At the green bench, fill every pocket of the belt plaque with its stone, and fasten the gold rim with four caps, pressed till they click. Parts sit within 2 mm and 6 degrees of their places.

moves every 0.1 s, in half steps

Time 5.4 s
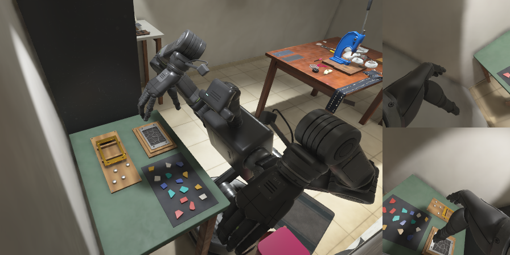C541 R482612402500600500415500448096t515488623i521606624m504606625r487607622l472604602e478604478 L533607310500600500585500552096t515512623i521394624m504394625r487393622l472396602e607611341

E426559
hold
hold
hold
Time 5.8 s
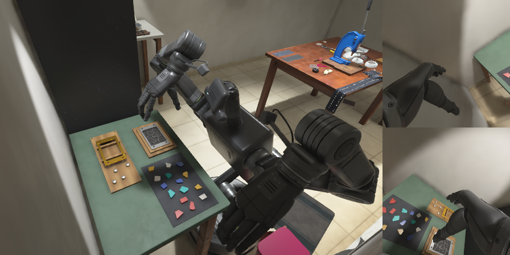C541 R482612402500600500415500448096t515488623i521606624m504606625r487607622l472604602e478604478 L533607310500600500585500552096t515512623i521394624m504394625r487393622l472396602e607611341

hold
hold
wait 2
R503494505 L501494504
R505486505e501492496 L503484505e503488503
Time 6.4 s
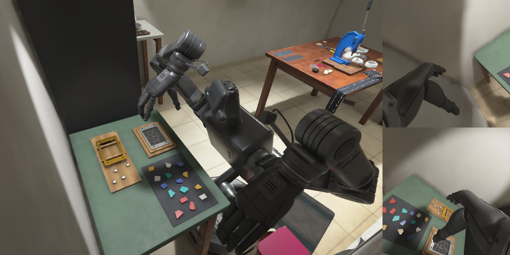C541 R482612402500600500415500448096t515488623i521606624m504606625r487607622l472604602e478604478 L533607310500600500585500552096t515512623i521394624m504394625r487393622l472396602e607611341

R507474506500500502500e503482497 L506472508e507474504
R507462506e504470499 L508462508500500502500e511460507
R506456508e508462502 L505456505e511452507
R503450505e510456502 L503448505498500501500e508444508
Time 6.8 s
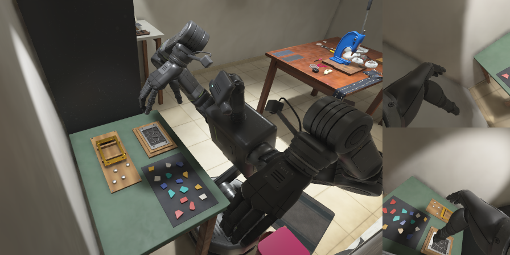C541 R484604403499600500415499448096t515488623i521606624m504606625r487607622l472604602e480598478 L534600311499600500585500552096t515512623i521394624m504394625r487393622l472396602e609604343

R501444504e514452501 L501442504e503440511
R500448502e512454501 L499446504e501442511
R500450502498500501500e512454503 L500450502e502444509
R500454502e511456505 L500454502e506448508
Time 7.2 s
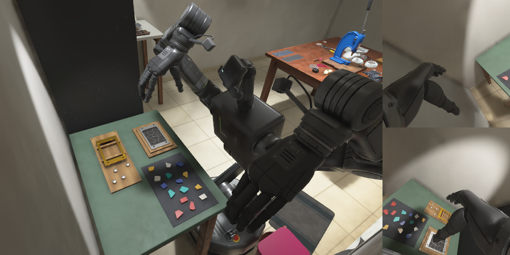C541 R484593403499600500415499448096t515488623i521606624m504606625r487607622l472604602e482588478 L534589311499600499585501552096t515512623i521394624m504394625r487393622l472396602e610591345

R499456504e511456505 L501456502e504450507
R499458504500500500500e510458502 L501458502e505452505
R500458502e510458502 L500456502e503452505
R500458502e510456502 L499456504e505450505
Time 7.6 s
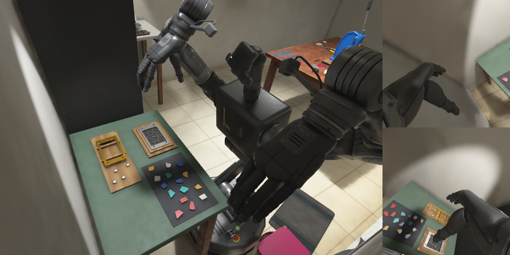C541 R484585403499600500415499448096t515488623i521606624m504606625r487607622l472604602e485580479 L534580311499600500585501552096t515512623i521394624m504394625r487393622l472396602e611581346

R500456502e512456503 L499454504e502450507
R499456504e512458503 L499456504e502452507
R499460504500500500500e510460502 L500458502e501454504
R500458502e510458500 L500458502e501454504
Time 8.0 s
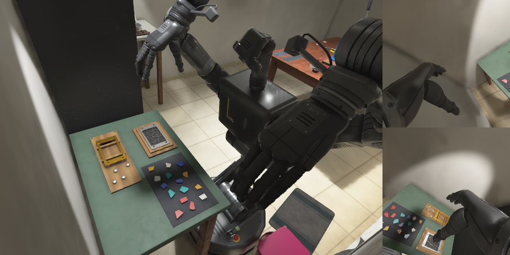C541 R483576403499600500415499448096t515488623i521606624m504606625r487607622l472604602e487571480 L534571311499600499585501552096t515512623i521394624m504394625r487393622l472396602e611571348

R500458502e510458500 L500456502500500500500e501454504
R500456502e510458500 L500456502e499454504
R500460502e508460502 L498458501e501454504
R500460502e508460500 L497458503e501454504
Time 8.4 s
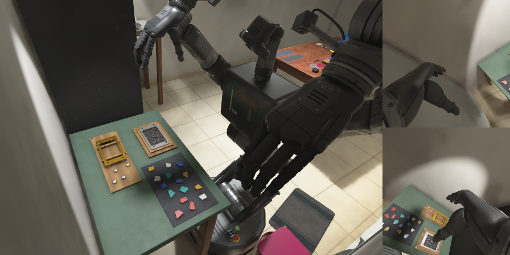C541 R483568403499600500415499448096t515488623i521606624m504606625r487607622l472604602e489562480 L534563311499600500585501552096t515512623i521394624m504394625r487393622l472396602e611561349

R497458503e508460500 L497458503e500456502
R497456503500500498500e508460500 L498458501e498458501
R498460501e506460499 L498460501e500458502
R498460501e506460499 L500458502500500500500e497456503
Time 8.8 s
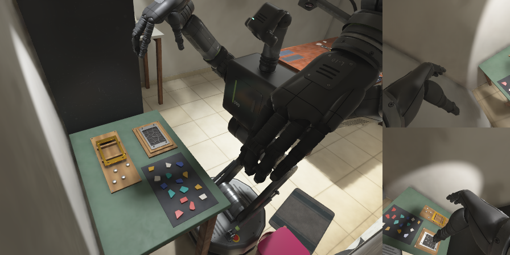C541 R483559402500600500415500448096t515488623i521606624m504606625r487607622l472604602e490554480 L533555311499600500585501552096t515512623i521394624m504394625r487393622l472396602e611552350

R498460501e504460499 L500458502e498458501
R499460504e504460499 L498460501e498458500
R500462502e502462500 L497462503500500500500e500460500
R498466501e500464502 L497466503e502462499
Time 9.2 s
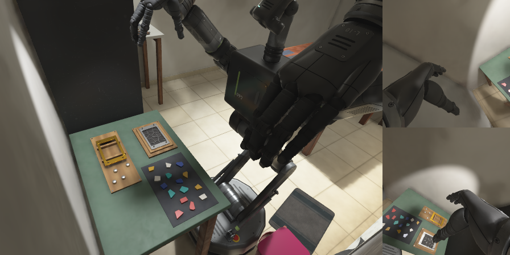C541 R483551402500600500415500448096t515488623i521606624m504606625r487607622l472604602e491546481 L533547310500600500585500552096t515512623i521394624m504394625r487393622l472396602e610543350

R498476501e498470501 L498474501e505468495
R497486503e496482501 L500484502e503482495
L500494502
hold
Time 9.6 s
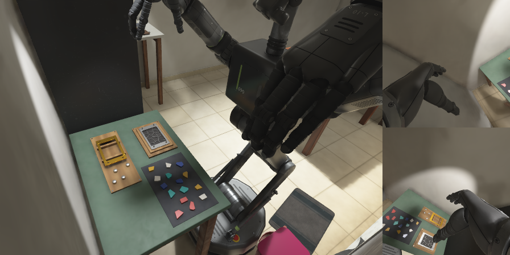C541 R482549402500600500415500448096t515488623i521606624m504606625r487607622l472604602e490542481 L532544310500600500586500552096t515512623i521394624m504394625r487393622l472396602e611539349

hold
hold
hold
hold
Ri499500500m500496500
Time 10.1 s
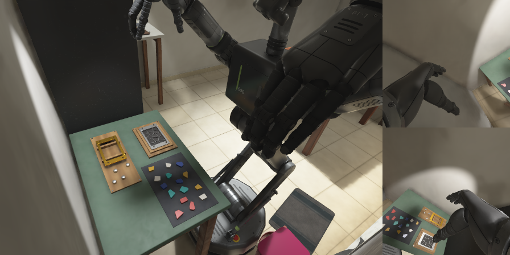C541 R482548402500600500415500448096t515488623i521606624m504606625r487607622l472604602e490542481 L532544310500600500585500552096t515512623i521394624m504394625r487393622l472396602e611539349

Ri497500500m500476497r500484501l500495502
Ri496500500m501449480r500456492l502471507
Ri495500500m502444456r502437465l506442492
Rm502464456r503450448l507440464
